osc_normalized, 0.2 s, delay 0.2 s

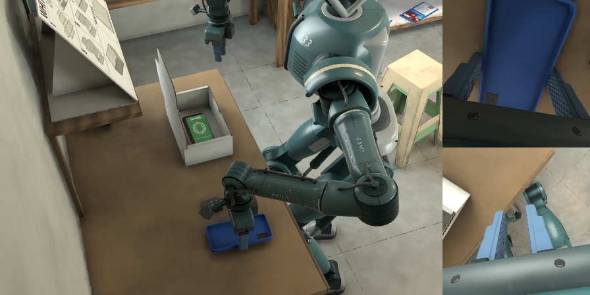R 350 -149 128, -1 0 -100, -34 -94 1, 24. L 294 432 26, 1 0 -100, 25 -97 0, 77. Base. Camera 290 1208 1184, 3 -67 -74, -100 -2 -3

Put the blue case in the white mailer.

[0.000, 0.000, 0.000, 0.000, 0.000, 0.000, 0.56, -0.001, -0.002, 0.012, 0.000, 0.000, 0.000, -0.32, 0.000, 0.000, 0.000]
